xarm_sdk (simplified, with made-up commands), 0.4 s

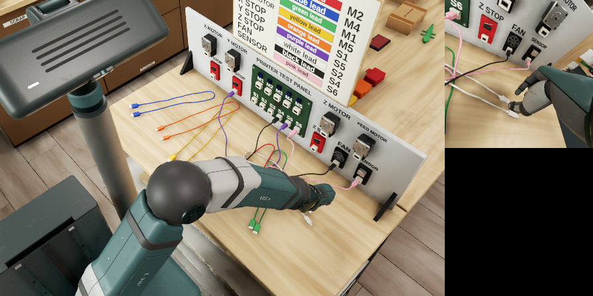R 147 587 45, -13 5 -99, 37 93 0, 10, tips 15 29 124, 16 65 125, 6 43 74. Base. Camera 385 30 1009, -45 42 -78, 69 72 -1
arm.set_servo_cartesian([146.9, 587.5, 45.1, 179.9, -8.4, 158.5])
arm.set_gripper_position(86)
arm.move_thumb(15.2, 29.4, 124.2)
arm.move_index(15.7, 65.0, 125.3)
arm.move_middle(6.5, 43.4, 74.0)
base.move(0.0, 0.0, 0.0)

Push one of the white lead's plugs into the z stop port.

arm.set_servo_cartesian([136.7, 592.1, 19.9, 180.0, -9.1, 158.5])
arm.set_gripper_position(36)
arm.move_thumb(15.4, 35.2, 123.0)
arm.move_index(15.8, 59.7, 124.0)
arm.move_middle(6.0, 43.4, 72.7)
base.move(0.3, 0.0, 0.0)
